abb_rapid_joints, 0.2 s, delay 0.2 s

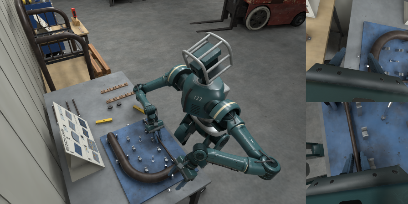R joints 55 35 -68 123 -108 73 -10, 344 3 33, 0 53 -85, 100 -1 -1, 20. L joints 71 82 -62 126 -108 72 40, 454 329 151, 55 -6 -83, -10 -100 1, 68. Torso joints 362. Base. Camera 777 705 1100, -37 -65 -67, -87 50 -1
T_ROB_R: MoveAbsJ [55.1,35.0,-68.4,122.6,-108.0,72.9,-10.2], vmax, fine, tool0;
T_ROB_R: g_MoveTo 20.4;
T_ROB_L: MoveAbsJ [71.4,81.8,-62.5,126.1,-107.5,71.9,40.4], vmax, fine, tool0;
T_ROB_L: g_MoveTo 67.5;
Set_torso [362.2];
Set_base [0.0,0.0,0.0];

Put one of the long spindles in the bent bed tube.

T_ROB_R: MoveAbsJ [59.1,34.7,-65.3,124.0,-103.0,76.5,-8.1], vmax, fine, tool0;
T_ROB_R: g_MoveTo 34.4;
